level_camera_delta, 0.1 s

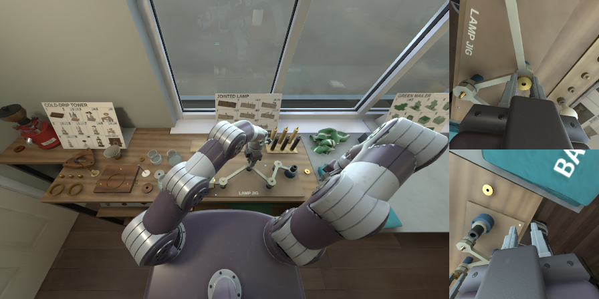R 480 670 291, 0 100 -1, 57 -1 -82, 28. L 146 721 433, -1 100 0, -27 0 96, 28. Base. Head 0 54. Camera 821, 0 81 58, 100 0 0

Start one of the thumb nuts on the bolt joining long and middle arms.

R500500500 L500503500500502500472
